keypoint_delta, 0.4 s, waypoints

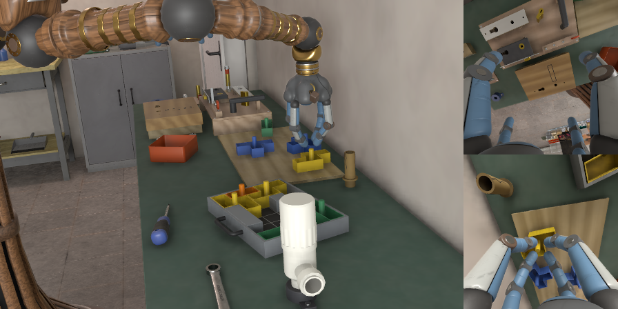R 175 453 1455, 0 100 4, -72 -3 69, 26, tips 0 -23 179, 23 0 179, 0 23 179, -23 0 179. L -190 226 2079, 0 100 0, 59 0 -81, 195, tips 0 110 179, 110 0 179, 0 -110 179, -110 0 179. Base. Camera 551, -3 31 95, 100 8 0

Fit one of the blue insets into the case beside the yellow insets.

R508503669508499493495501492t500500500i500500499m500500500r500500499 L500500500500501500500501500 B500500500
